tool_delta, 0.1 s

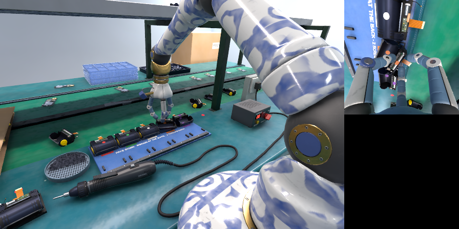R -35 352 687, 2 100 -5, -24 5 97, 29, tips 0 -23 145, 19 11 145, -19 11 145. Base. Camera 399, 1 44 90, 100 -3 0

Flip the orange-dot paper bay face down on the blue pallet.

R500500506500501500501t500498501i502501501m498501501 B500500500
